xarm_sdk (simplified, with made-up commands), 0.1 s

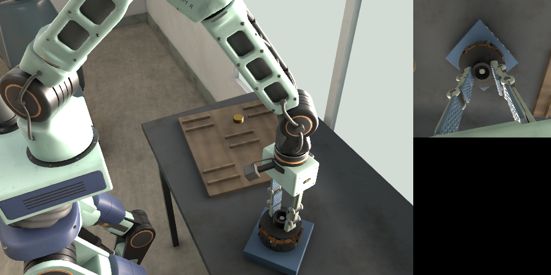R 426 -265 108, 0 0 -100, -18 98 0, 36. Base. Camera 94 -702 800, 27 71 -65, 92 -39 -5
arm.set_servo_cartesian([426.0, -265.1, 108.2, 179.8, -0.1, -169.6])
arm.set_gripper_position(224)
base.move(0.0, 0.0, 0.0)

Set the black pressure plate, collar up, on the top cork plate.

arm.set_servo_cartesian([425.9, -265.0, 103.2, 179.8, -0.1, -169.6])
arm.set_gripper_position(190)
base.move(-0.1, 0.0, 0.0)
